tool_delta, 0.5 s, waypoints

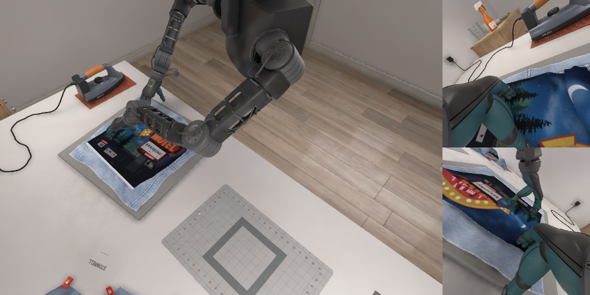R -315 960 1057, -2 100 -2, -60 -3 -80, 96, tips 15 -12 123, 21 106 124, 5 106 125, -12 107 122. L -415 960 859, -2 100 1, 98 2 -19, 96, tips 16 11 123, 21 -106 124, 8 -108 125, -13 -107 122. Base. Camera 986, 1 77 64, 100 -1 0

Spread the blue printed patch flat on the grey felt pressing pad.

R501499506504501500500t500500500i500500500m500505500r500500500 L471492508498499499499t497498499i500500500m493496499r500499500
